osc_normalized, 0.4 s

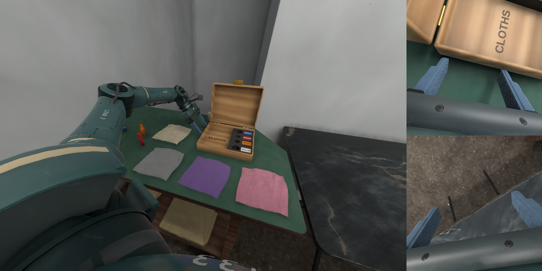R 378 -402 180, 0 0 -100, 0 100 0, 110. L 544 461 31, 24 -54 -80, -91 -41 1, 77. Base. Head 41 35. Camera 96 58 411, 61 54 -58, 66 -75 0

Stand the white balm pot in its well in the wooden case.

[0.000, 0.000, 0.000, 0.000, 0.000, 0.000, -1.00, 0.125, 0.245, 0.106, -0.190, -0.132, 0.342, -0.17, 0.000, 0.000, 0.000, 0.000, 0.000]
